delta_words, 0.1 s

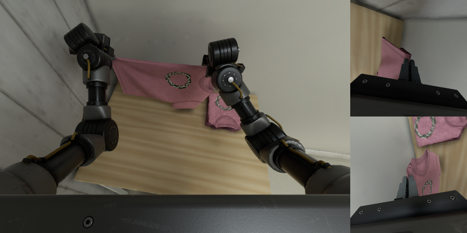R 148 478 542, 5 79 61, -14 61 -78, 4. L -277 477 604, 7 79 61, 14 -61 78, 3. Base. Head 0 58. Camera 826, 0 85 53, 100 0 0

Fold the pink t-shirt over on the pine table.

R left 2 down 14 near 20 tipnear 1 tipleft 1 close 4 L left 2 down 15 near 20 tipnear 1 tipleft 1 close 3 B500500500
